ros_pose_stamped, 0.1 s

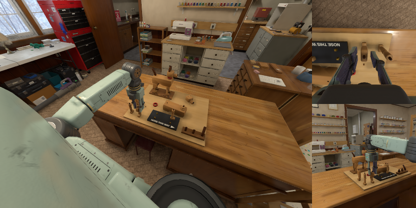R 540 392 100, 0 0 -100, -20 98 0, 36. Base. Head 34 45. Camera 224 45 581, 59 39 -71, 56 -83 0
pose: {position: {x: 0.5397, y: 0.3920, z: 0.1004}, orientation: {x: -0.098, y: 0.995, z: -0.001, w: 0.001}}
gripper: {position: 0.0365}
base: {forward: 0.0000, left: 0.0000, turn_left: 0.000}
head: {pan: 0.589, tilt: 0.783}

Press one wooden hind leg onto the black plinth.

pose: {position: {x: 0.5397, y: 0.3920, z: 0.0914}, orientation: {x: -0.094, y: 0.996, z: -0.001, w: 0.000}}
gripper: {position: 0.0005}
base: {forward: 0.0000, left: 0.0002, turn_left: 0.000}
